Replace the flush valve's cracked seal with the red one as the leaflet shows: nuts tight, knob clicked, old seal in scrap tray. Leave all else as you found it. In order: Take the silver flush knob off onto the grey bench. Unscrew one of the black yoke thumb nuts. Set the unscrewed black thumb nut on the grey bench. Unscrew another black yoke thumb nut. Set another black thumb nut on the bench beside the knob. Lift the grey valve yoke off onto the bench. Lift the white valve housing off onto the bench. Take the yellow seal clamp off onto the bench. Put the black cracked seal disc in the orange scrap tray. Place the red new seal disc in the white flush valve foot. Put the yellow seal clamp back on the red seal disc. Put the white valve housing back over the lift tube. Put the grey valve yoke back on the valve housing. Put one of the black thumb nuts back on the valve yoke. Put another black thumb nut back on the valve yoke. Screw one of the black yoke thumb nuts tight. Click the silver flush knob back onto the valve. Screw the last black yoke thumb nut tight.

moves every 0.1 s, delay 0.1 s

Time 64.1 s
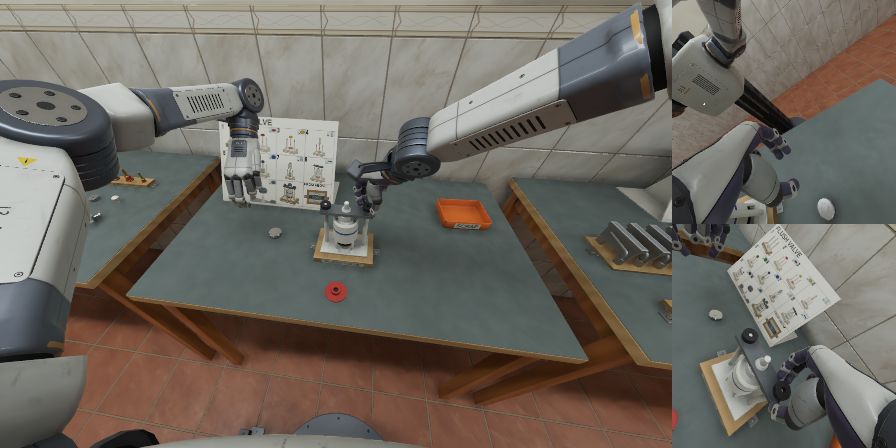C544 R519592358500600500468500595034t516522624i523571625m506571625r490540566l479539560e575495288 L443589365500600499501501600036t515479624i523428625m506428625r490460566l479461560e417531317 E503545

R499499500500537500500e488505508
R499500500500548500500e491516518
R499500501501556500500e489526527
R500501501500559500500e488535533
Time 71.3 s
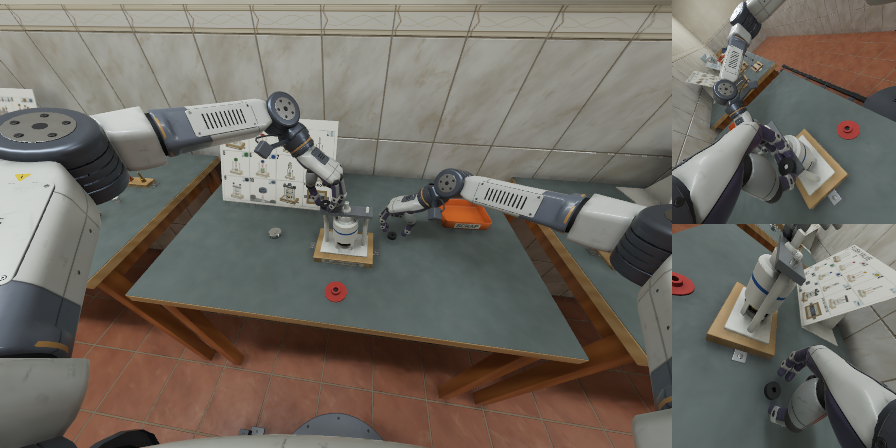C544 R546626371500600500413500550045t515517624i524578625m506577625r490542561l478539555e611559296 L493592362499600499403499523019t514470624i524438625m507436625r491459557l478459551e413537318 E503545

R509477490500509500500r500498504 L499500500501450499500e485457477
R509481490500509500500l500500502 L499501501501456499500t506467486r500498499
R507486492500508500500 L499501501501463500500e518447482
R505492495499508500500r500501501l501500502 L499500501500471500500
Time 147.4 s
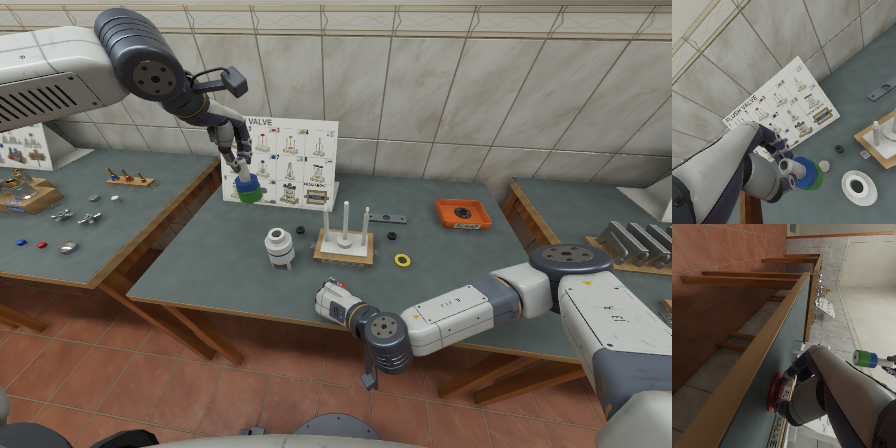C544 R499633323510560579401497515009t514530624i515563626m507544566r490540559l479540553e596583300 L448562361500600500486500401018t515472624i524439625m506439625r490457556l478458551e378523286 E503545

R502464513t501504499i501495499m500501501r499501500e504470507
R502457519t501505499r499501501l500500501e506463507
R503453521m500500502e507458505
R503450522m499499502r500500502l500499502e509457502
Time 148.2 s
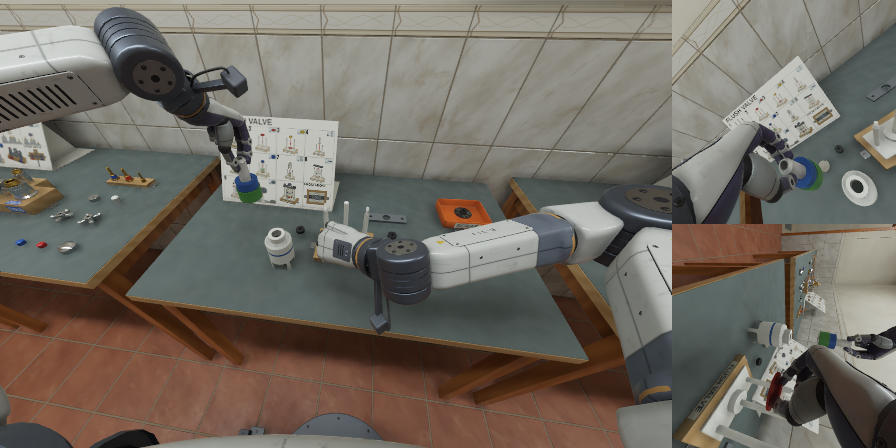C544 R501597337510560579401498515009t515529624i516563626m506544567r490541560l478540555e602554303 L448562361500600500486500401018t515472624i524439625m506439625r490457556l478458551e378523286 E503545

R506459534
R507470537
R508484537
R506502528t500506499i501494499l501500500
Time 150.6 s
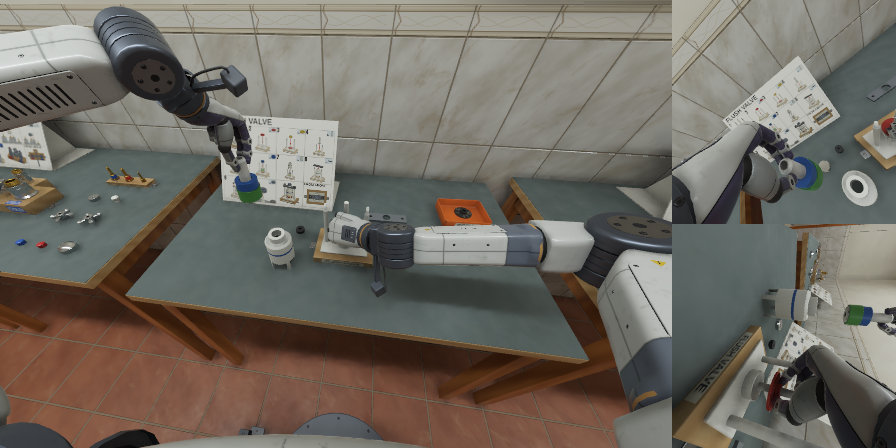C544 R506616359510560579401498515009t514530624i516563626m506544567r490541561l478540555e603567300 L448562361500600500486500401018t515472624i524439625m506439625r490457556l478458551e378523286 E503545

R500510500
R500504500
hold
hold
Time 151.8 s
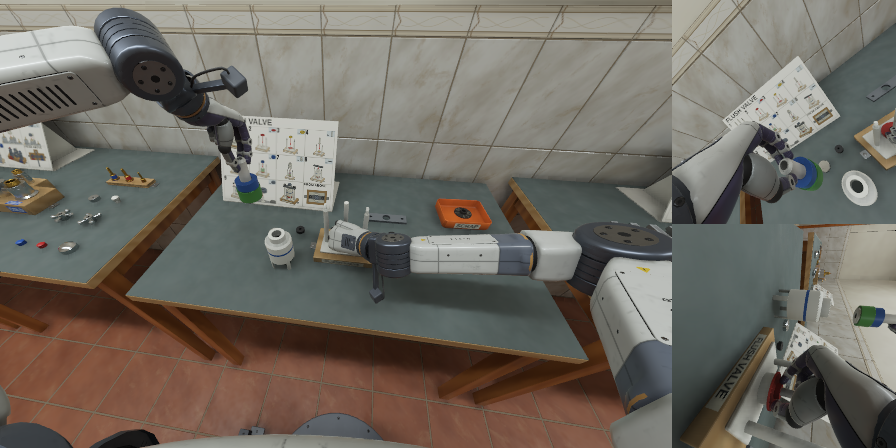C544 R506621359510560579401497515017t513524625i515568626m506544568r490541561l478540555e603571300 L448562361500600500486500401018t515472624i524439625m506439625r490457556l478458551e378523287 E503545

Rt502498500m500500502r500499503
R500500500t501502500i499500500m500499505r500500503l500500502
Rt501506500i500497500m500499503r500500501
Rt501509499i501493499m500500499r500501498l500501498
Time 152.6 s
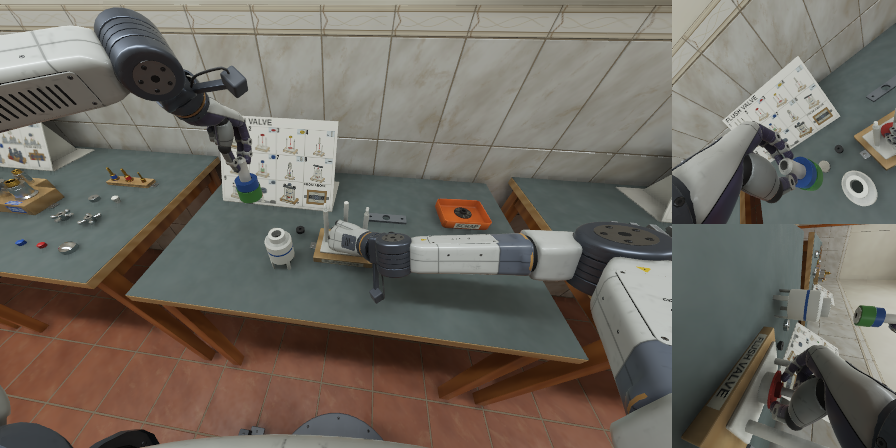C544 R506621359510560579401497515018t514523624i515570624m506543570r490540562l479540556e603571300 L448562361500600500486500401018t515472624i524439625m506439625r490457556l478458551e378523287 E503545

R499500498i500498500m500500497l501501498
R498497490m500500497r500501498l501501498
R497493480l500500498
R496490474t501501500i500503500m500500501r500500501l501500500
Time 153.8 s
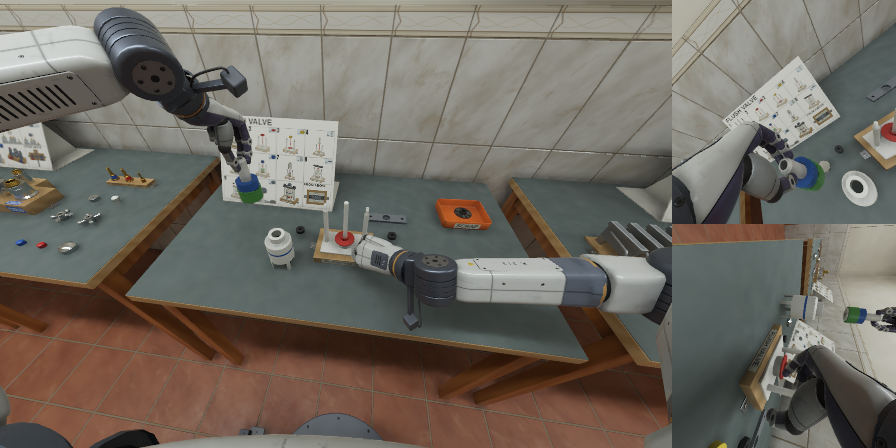C544 R525620344514560579402497519033t515513624i515580625m506543574r490540566l478540559e618569286 L448562361500600500486500401018t516471624i524438625m506439626r490457556l478458551e378523286 E503545

R549510505500503500500
R541508504
R531506503500502499500
R517503502
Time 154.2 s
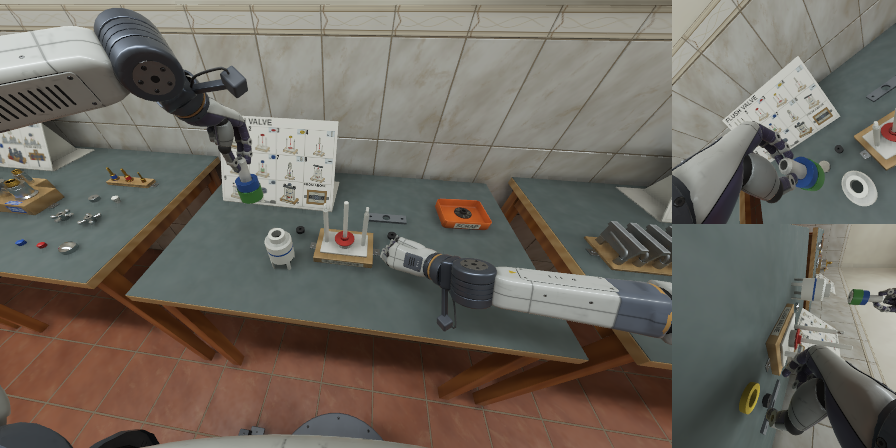C544 R544624346516560578403497522033t515513624i515580625m506543574r490540566l478539560e629568270 L448562361500600500486500401018t516471624i524438625m506439626r490457556l478458551e378523286 E503545

hold
hold
hold
hold
R500513500 Lt500492498m500503498
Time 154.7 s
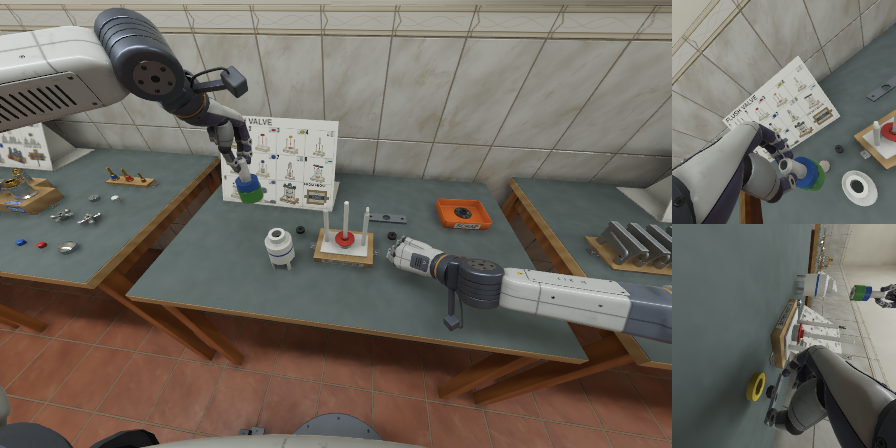C544 R547624346517560578403498523033t515513624i515580625m506543574r490540566l478539560e631567267 L448562361500600500486500401018t516471624i524438625m506439626r490457556l478458551e378523286 E503545

R501525500
R501526500e497512502
R500518500
R500509499
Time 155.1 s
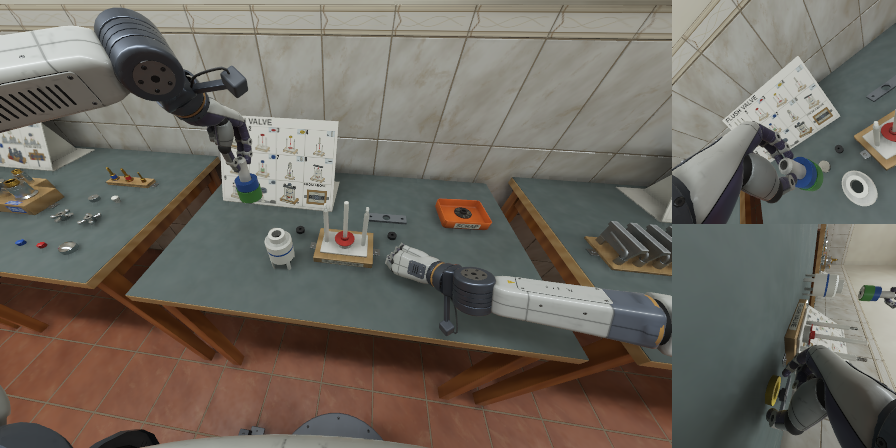C544 R547633346517560578403498523033t515513624i515580625m506543574r490540566l478539560e630571268 L448562361500600500486500401017t515471624i524438625m506439625r490457556l478458551e378523286 E503545

R500503499
hold
Rt501505500i500495500
hold
R500500501t501505500i500495500
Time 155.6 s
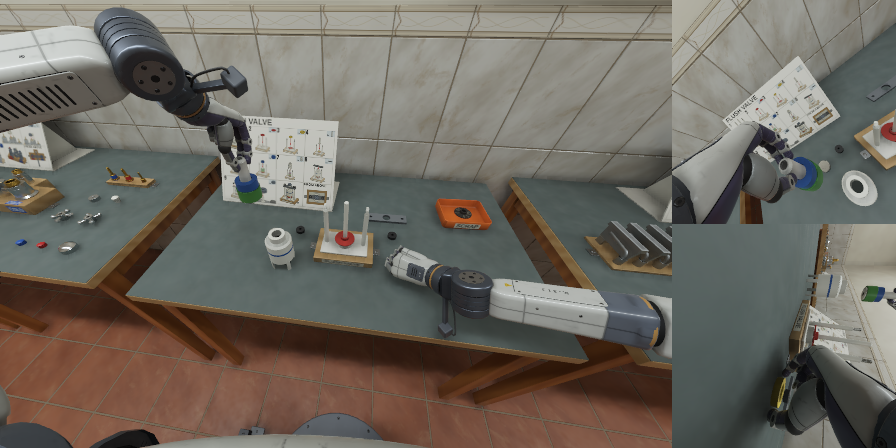C544 R547634346517560578403498523033t514514624i515579626m506543574r490540566l478539560e629572268 L448562361500600500486500401017t515471624i524438625m506439625r490457556l478458551e378523286 E503545

Rt501504500i500495500
Rt501504500i500495500
Rt501500500i500499500
Rt501504499i500496499m500500499
Rt502509499i501491498m500500497r500500497l501501498
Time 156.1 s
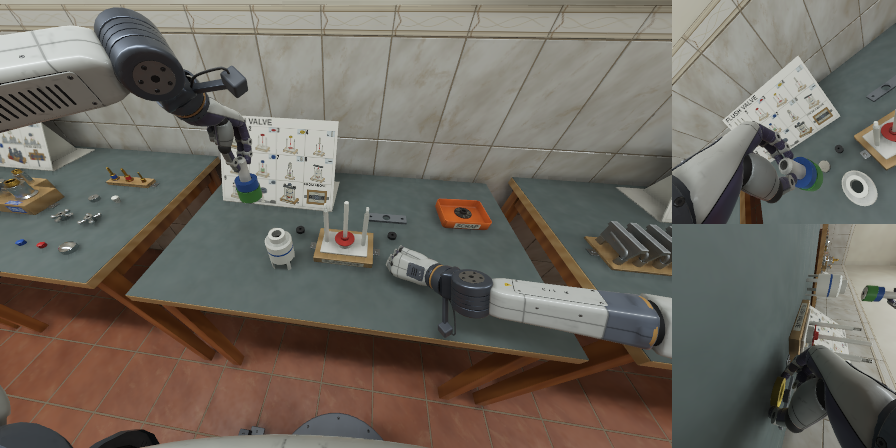C544 R547634346517560578403498523026t514517624i515574626m506543574r490540566l478539560e629572268 L448562361500600500486500401017t515471624i524438625m506439625r490457556l478458551e378523286 E503545

hold
Rt502510499m500500497r500500497l501501497
Rt502511498i501491498m500500497r500500497
Rt501507499i500494499m500500497l500500498
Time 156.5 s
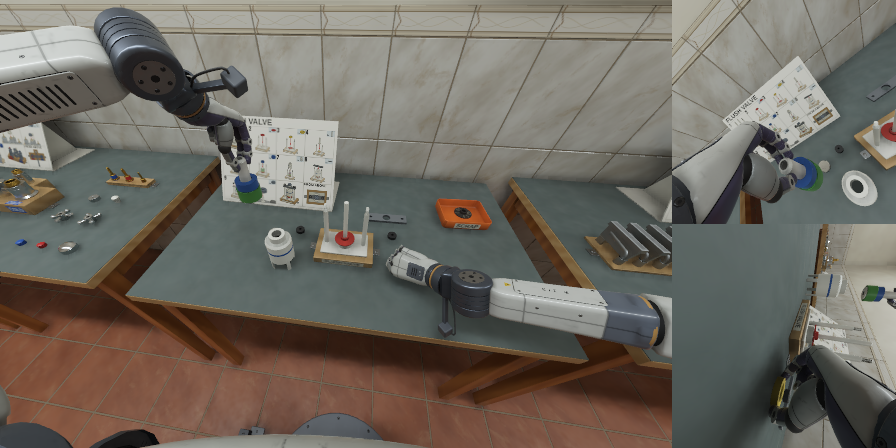C544 R547634346517560578403498523024t514519624i515572625m506543570r490540562l479540556e629572268 L448562361500600500486500401017t515471624i524438625m506439625r490457556l478458551e378523286 E503545

Rt501504500i500496500m500500497r500500497l500500498
Rm500500497l500500498
Rm500501498r499501498l500501498
hold
R500495500
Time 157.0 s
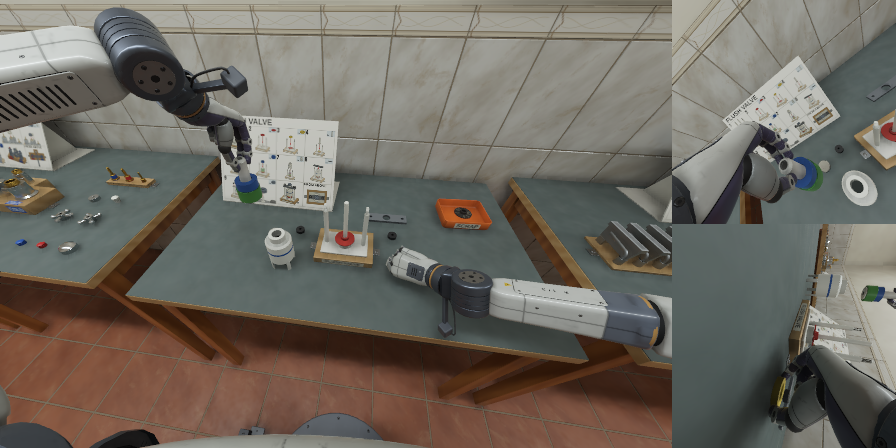C544 R547634346517560578403498523025t514518624i515573626m506544566r490541559l479541554e629572268 L448562361500600500486500401017t515471624i524438625m506439625r490457556l478458551e378523286 E503545

R500485500
R500471500
R500459500500499500500
R500451500500498500500
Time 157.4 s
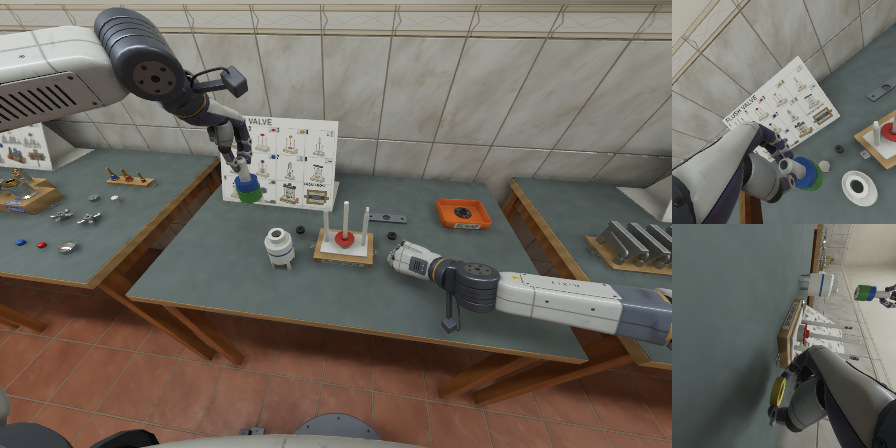C544 R547626346517560578403498523026t515518625i515573626m506544566r490541559l478541553e630569268 L448562361500600500486500401017t515471624i524438625m506439625r490457556l478458551e378523286 E503545

R498447500
R493444502500498500500e501466501 Le500500500
R485446504500498500500e495467510
R475451508500498500500t499504499m500500501r500501501l500500501e490470520
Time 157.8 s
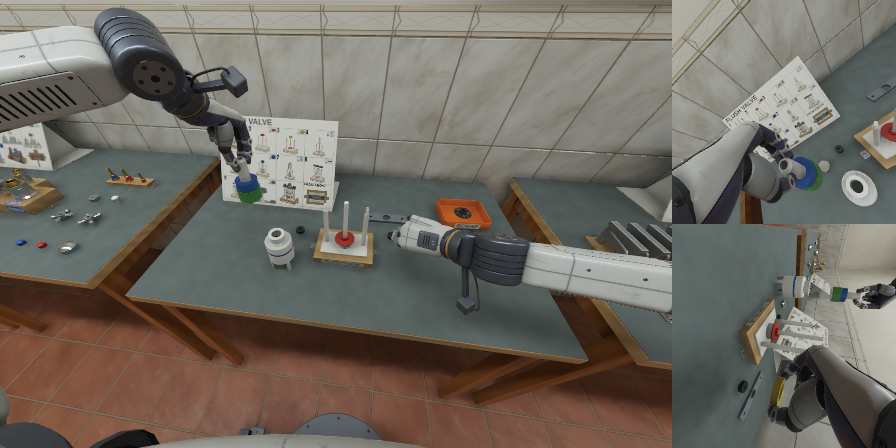C544 R545604347515560579402498520026t515518625i515573626m506544566r490541559l478541553e632556266 L448562361500600500486500401017t515471624i524438625m506439625r490457556l478458551e378523287 E503545

R465459511500498500500e482474531
R457468513500498500500e473479540
R451476514500498500500e467482544
R448483515500498500500e460484545
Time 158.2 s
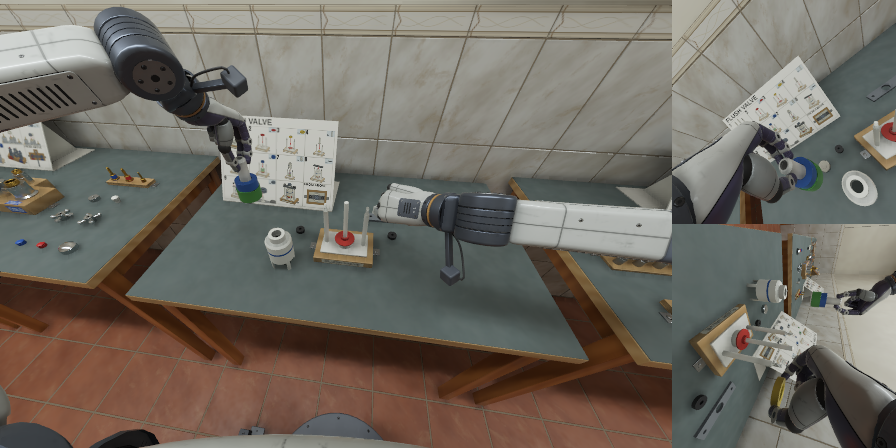C544 R530588351513560579402498517026t514518624i515573626m506544567r490542560l478541554e625545278 L448562361500600500486500401017t515471624i524438625m506439625r490457556l478458551e378523286 E503545

R448488515500498500500
R452493513
R464501510500499501500t500505500i501495499
R477504506t500506500i501494499m500500499r500500499l501500499
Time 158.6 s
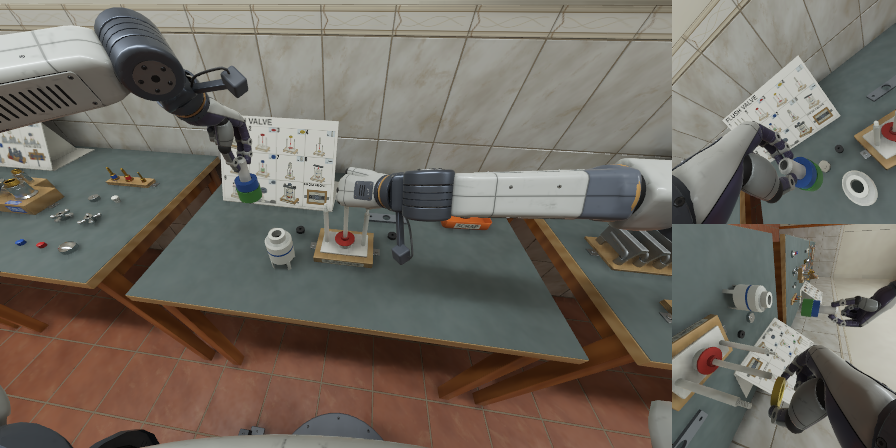C544 R510584358511560579401498515026t514518624i515573626m506544567r490542560l478541554e609540296 L448562361500600500486500401017t515471624i524438625m506439625r490457556l478458551e378523286 E503545

Rt500504500i501496499 Lt502492498m500502499
R498500500501499500500
R501500500
hold
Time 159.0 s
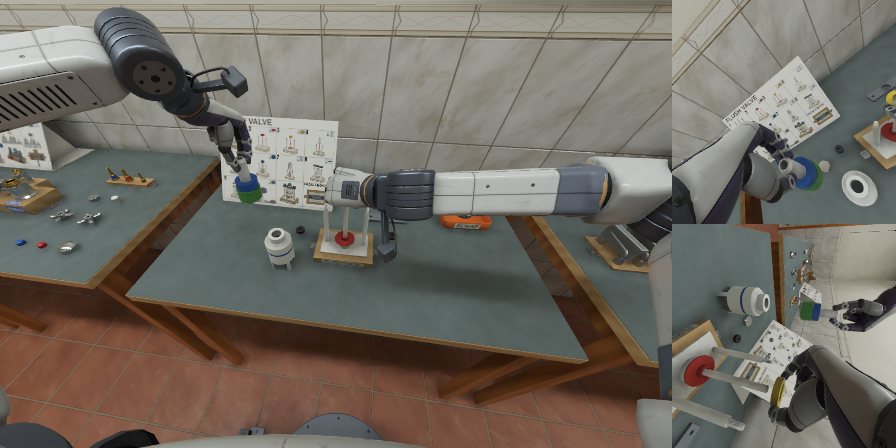C544 R505584359510560579401497514026t514518625i516573625m506544566r490542559l479541553e604541300 L448562361500600500486500401017t516471624i524438625m506439625r490457556l478458551e378523286 E503545

hold
hold
R500506500
R501512500
R501516500
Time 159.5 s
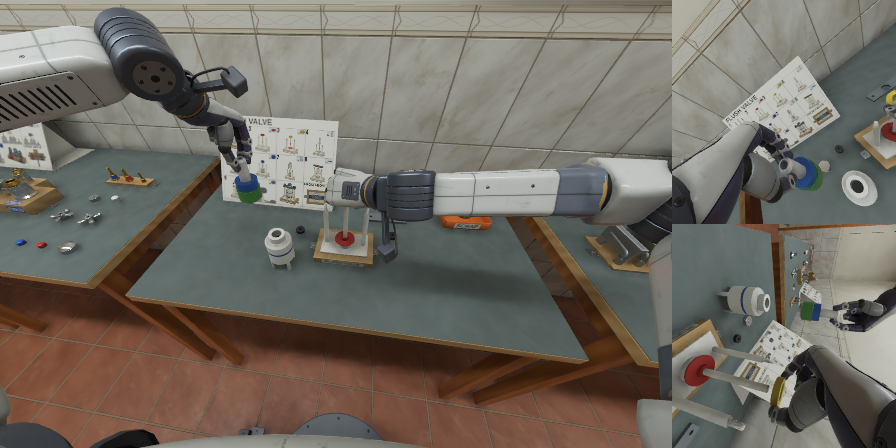C544 R505585359510560579401497514026t514518625i516573625m506544566r490542559l479541553e604542300 L448562361500600500486500401017t516471624i524438625m506439625r490457556l478458551e378523286 E503545

R501518500
R500525500
R500531500e498521503
R500535500e497523503
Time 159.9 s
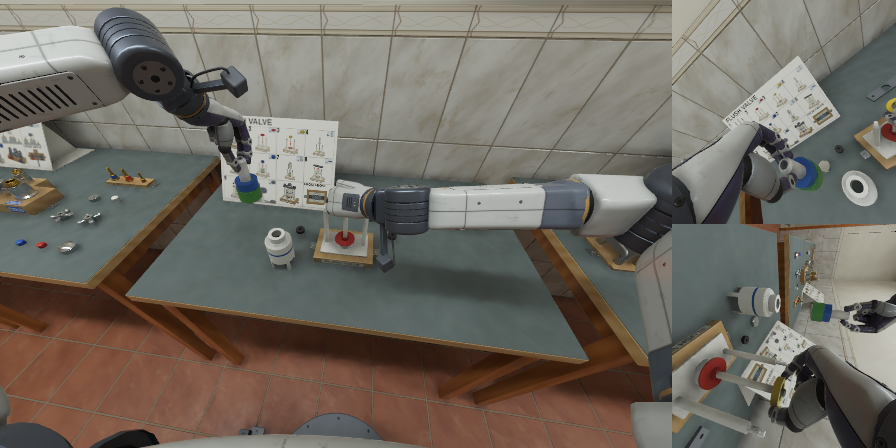C544 R506593359510560579401497514026t514518625i516573625m506544566r490542559l479541553e604548301 L448562361500600500486500401017t516471624i524438625m506439625r490457556l478458551e378523286 E503545

R500535500
R500536499
R500535499
R500532500
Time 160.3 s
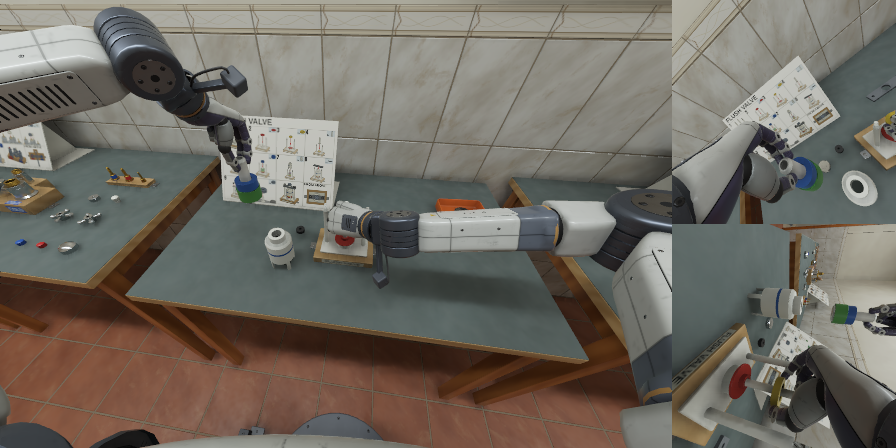C544 R506608359510560579401497514026t514518625i516573625m506544566r490542559l479541553e603559301 L448562361500600500486500401017t516471624i524438625m506439625r490457556l478458551e378523286 E503545

R500529500
R500522500
R500514500
Rt501505499m500500501r500500501
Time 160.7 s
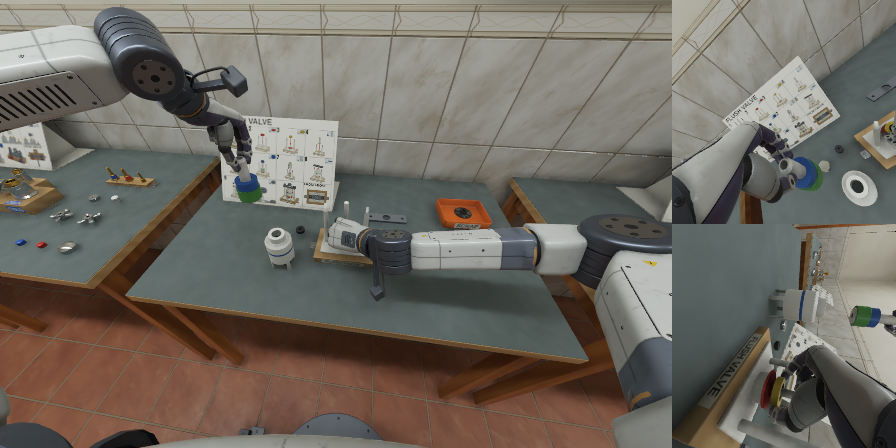C544 R506620359510560579401498514026t514518625i516573625m506544566r490542559l479541553e603568301 L448562361500600500486500401017t516471624i524438625m506439625r490457556l478458551e378523286 E503545

hold
hold
Rt501503500i500497500 L513499500
Rt500501500i500499500 L528498500
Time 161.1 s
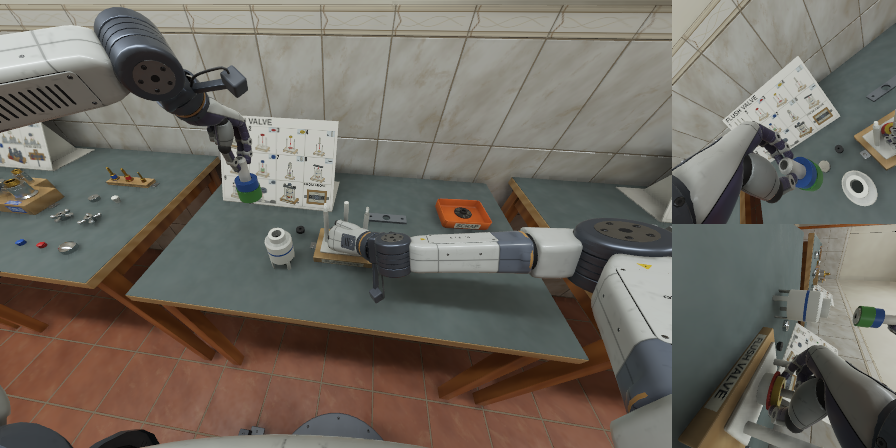C544 R506621359510560579401497514025t514518624i516573625m506544567r490541560l479541553e603569301 L448562361500600500486500401017t516471624i524438625m506439625r490457556l478458551e378523286 E503545

Rt500499500i500501500 L543498500e526483520
R501501500t499497500i500503500 L552497500e533480523
Rt500495500i500505500 L556497500e538481525
R500499498t500495500i500506500m500499503r500500502l500499502 L556497500e541483524
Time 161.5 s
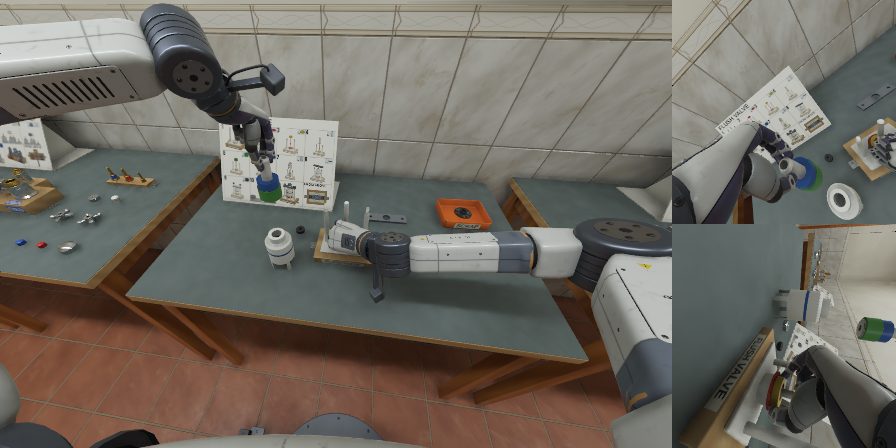C544 R506621359510560579401498514028t514517624i516575626m506544567r490541560l479541553e603569301 L463562361500600500486500401017t516471624i524438625m506439625r490457556l478458551e388517294 E503545

R498495487t501497500m500499505l500500503e501495500 L555497500e542485522
R497491475t501501500i499500500m500500505 L555497500e544487520
R497489471499501500500m500500504r500500502l500500502 L555499499e546489519
R500489474498503501500 L553501499e545492516
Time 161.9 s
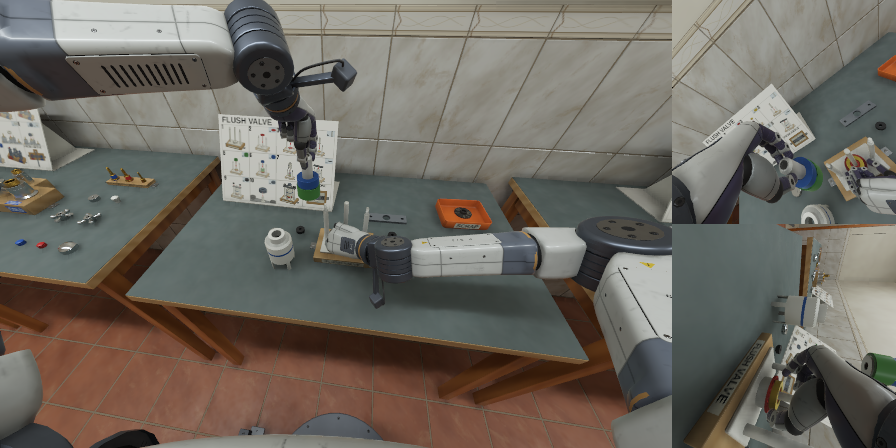C544 R505619354510560579401497514034t514513624i515580626m506543572r490541562l478541556e603568300 L486561361500600499486499401017t516471624i524438625m506439625r490457556l478458551e406511303 E503545

R510486480497506503500r500500502l500500501 L544505500e538496513
R521485486496509505500r500500502l500500501 L531509500e527500510
R522486493496511506500 L516507500e514501505
R517490497495512506500
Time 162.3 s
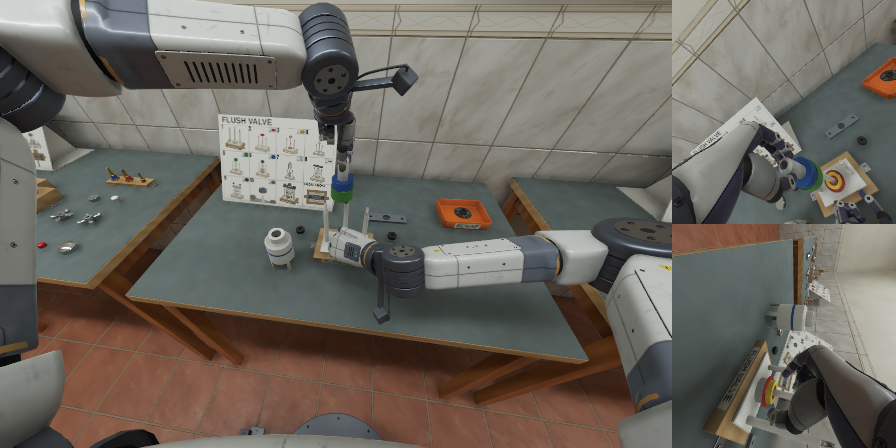C544 R509614345513563576403494522032t515515624i515579626m506543574r490541564l478541558e607567298 L504563360499600499486499401017t516471624i524438625m506439625r490457556l478458551e422509308 E503545

R513492500494514507500r500499501
R512493501493515508500l501499501 Lt500492498
R513493501493516509500r500499501
R516492502493517509500
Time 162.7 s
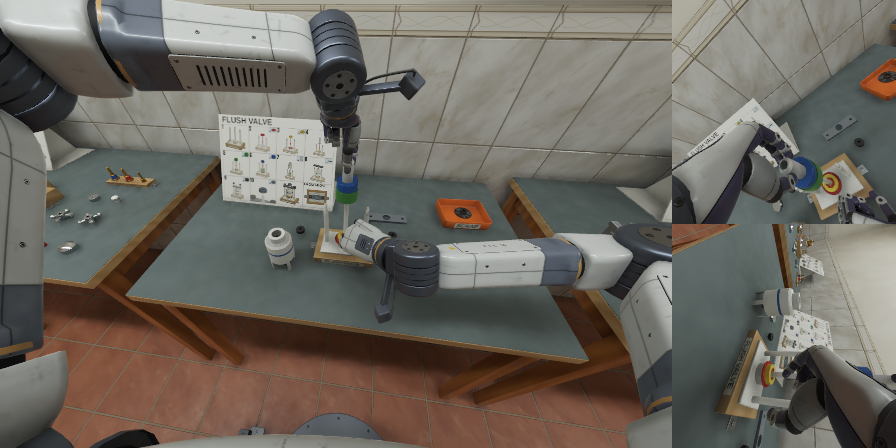C544 R516611344520571567410487541032t515515624i515579626m506543574r490541565l478540558e610567295 L506563360500600500486500401017t516471624i524438625m506439625r490457556l478458551e423509309 E503545

R519491502493517509500l500499501
R521490502492517509500
R524488502492516509500e512492490
R527487503493516509500e513491488
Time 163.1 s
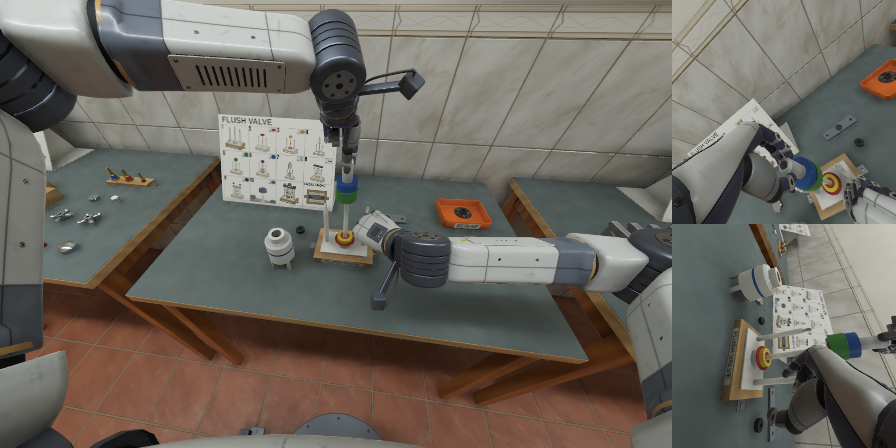C544 R523607344524581554425481563032t515515624i515579626m506543574r490540566l479539560e613568293 L506563360500600500486500401017t515471624i524438625m506439625r490457556l478458551e423509309 E503545

R528487504493517509500e513491488
R528488503493517508500
R527488503493516508500
R528488503492516509500
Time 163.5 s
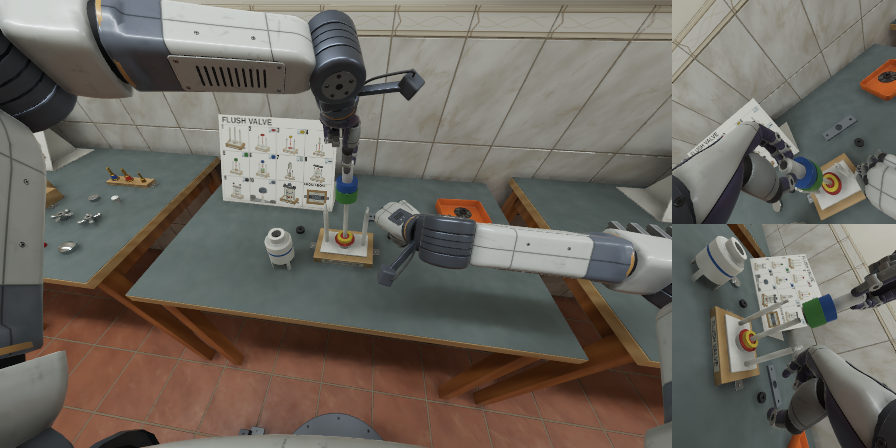C544 R535602344524589539444479580032t515515624i515579626m506543574r490540566l478539560e618564287 L506563360500600500486500401017t515471624i524438625m506439625r490457556l478458551e423509309 E503545

R528488504492517509500
R528488503493517509500
R528488503493517509500
R528488503493516509500
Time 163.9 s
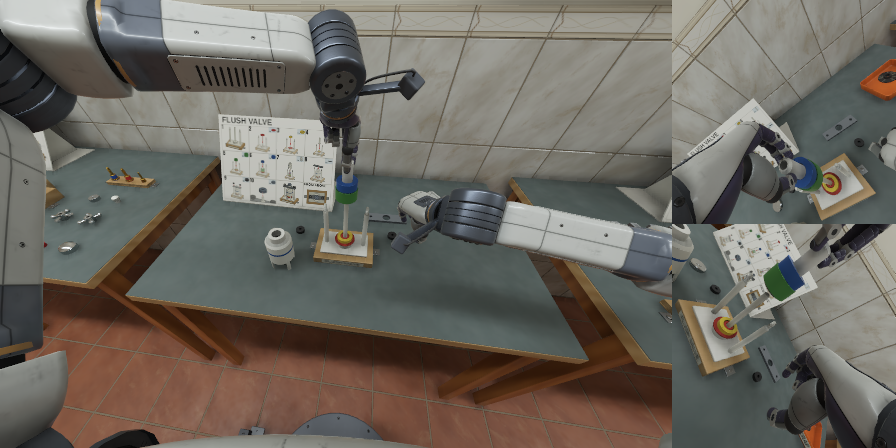C544 R546598345519595524468483593032t515515624i515579626m506543574r490540566l478539560e623562282 L506563360500600500486500401017t515471624i524438625m506439625r490457556l478458551e423509309 E503545

R528488503493516508500
R529488503492516508500e508490488
R529488503492517509500
R527488503493516509500 Lt502492498
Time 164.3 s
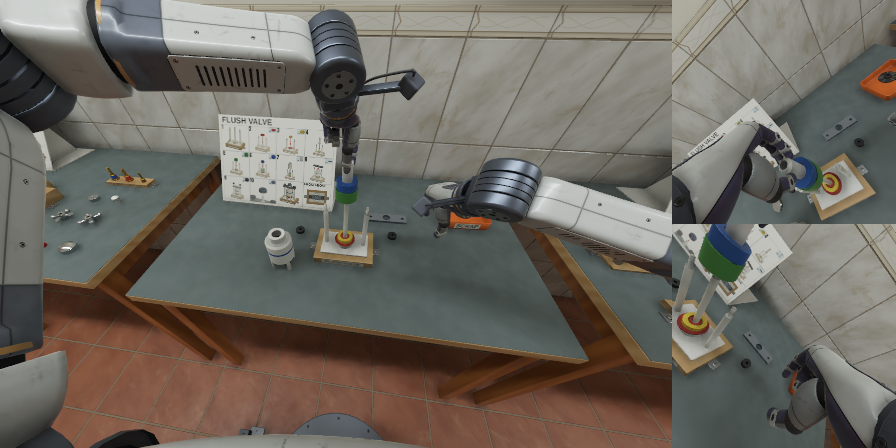C544 R557593345511599510492490599032t515515624i515579626m506543574r490540566l478539560e627559276 L506563360500600500486500401017t515471624i524438625m506439625r490457556l478458551e423509309 E503545

R523491502494513507500
R518493502495510505500
R510496501497506503500
hold
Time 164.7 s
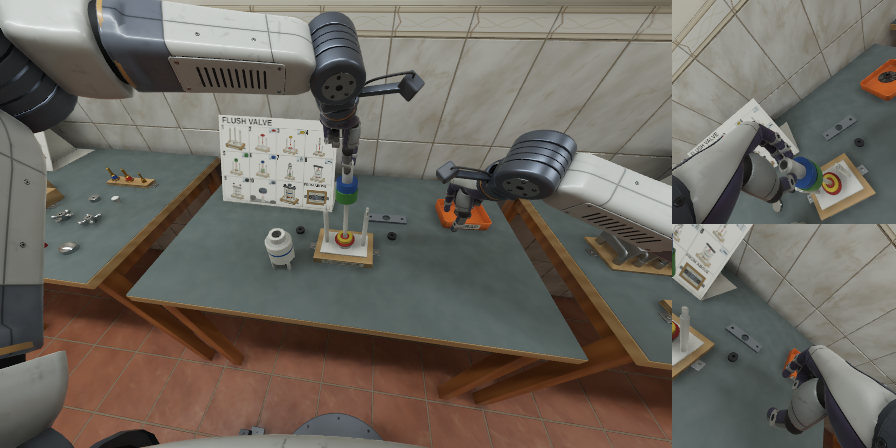C544 R567589346501600501512499599032t515515624i515579626m506543574r490540566l478539560e629557272 L506563360500600500486500401017t515471624i524438625m506439625r490457556l478458551e423509309 E503545

hold
hold
R500500500t500499500i501501500m500500501
Rt500494501i502508501m499501512
Rt500484501i505517501m498514534
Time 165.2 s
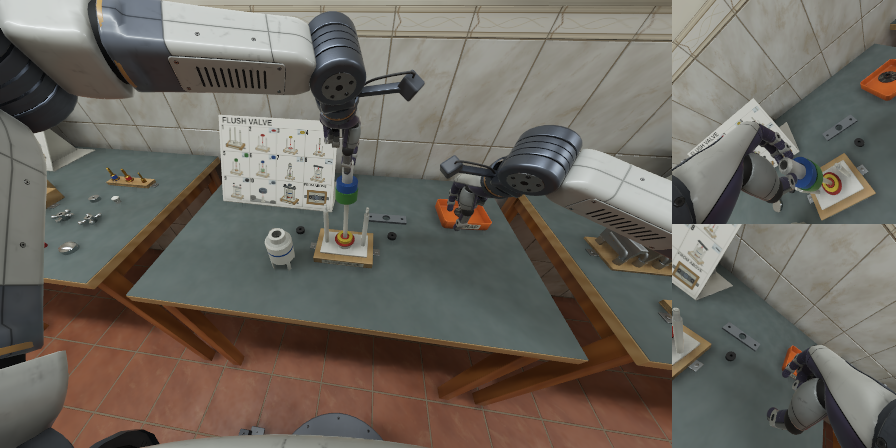C544 R568589346500600500514500599032t515514624i515579626m506543575r490540566l478539560e630557272 L506563360500600500486500401017t515471624i524438625m506439625r490457556l478458551e423509309 E503545

Rt500478500i505520500m499544547
Rt500480498i506518498m501557536
Ri505510498m502547515
Rm502524502
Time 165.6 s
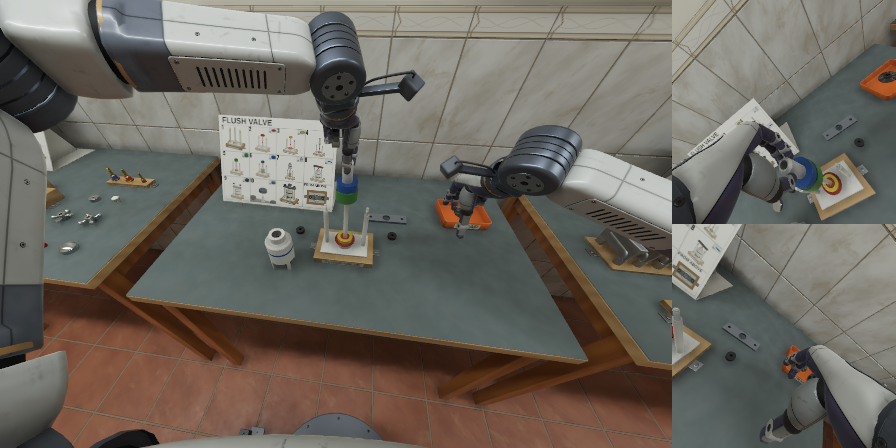C544 R568589346500600500514500599092t515490624i522603625m505591626r490540566l478539560e630557272 L506563360500600500486500401017t515471624i524438625m506439625r490457556l478458551e423509309 E503545

Rm500509499
hold
hold
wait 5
L500505500
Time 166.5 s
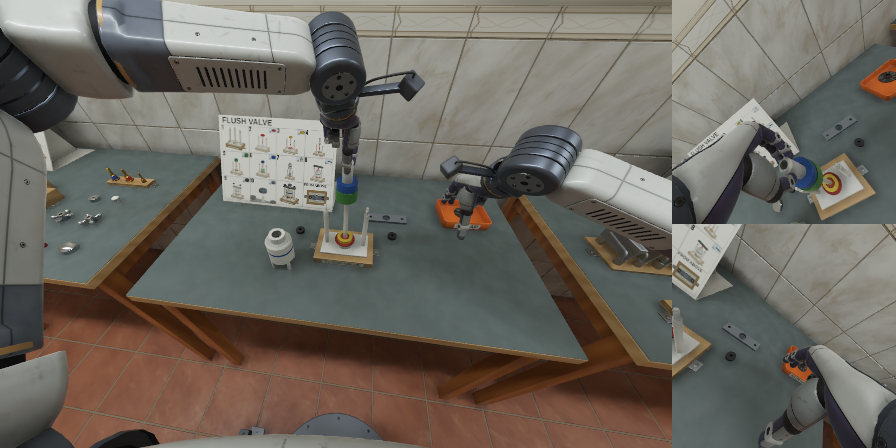C544 R568589346500600500514500599096t515488623i524606624m506607625r490540566l478539560e630557271 L506563360500600500486500401017t515471624i524438625m506439625r490457556l478458551e423509309 E503545

L500511500
L500516500
L500519500
L500528500
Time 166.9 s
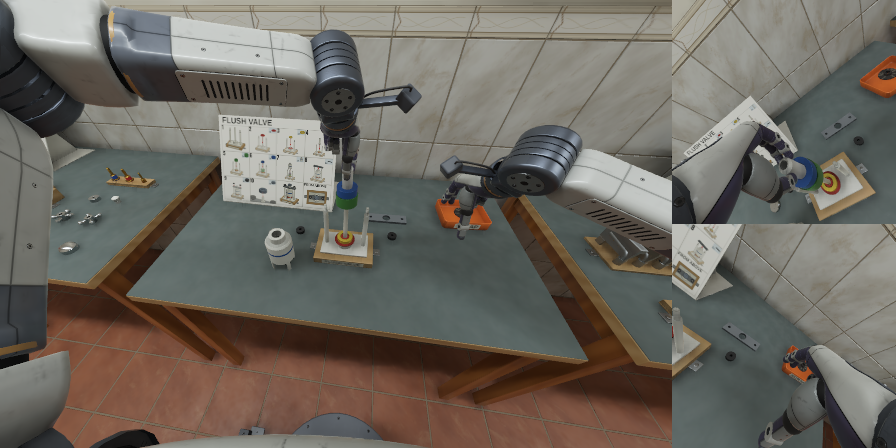C544 R568589346500600500514500599096t515488623i524606624m506607625r490540566l478539560e630557272 L506568360500600500486500401017t515471624i524438625m506439625r490457556l478458551e423511310 E503545

L500537500
L500544500e502516509
L500545500e504516509
L500541500e504516509
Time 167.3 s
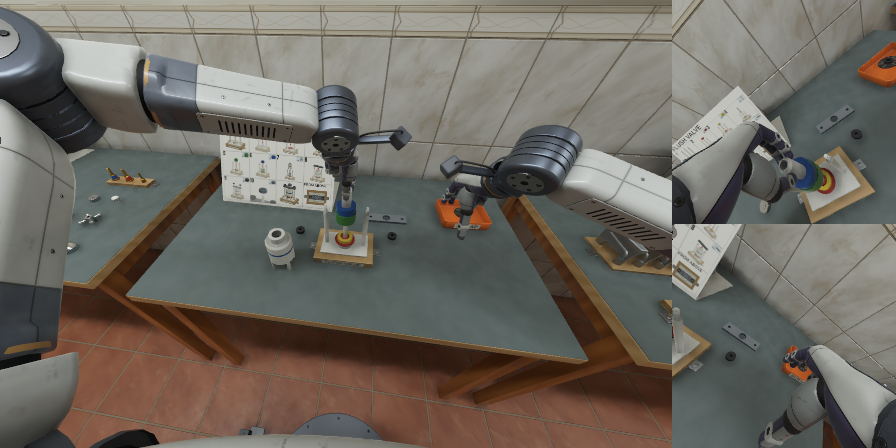C544 R568589346500600500514500599096t515488623i524606624m506607625r490540566l478539560e630557271 L506584360500600500486500401017t515471624i524438625m506439625r490457556l478458551e423516313 E503545

R500499500 L500534499e503515508
L500523500e502510505
L500514500
L500506500
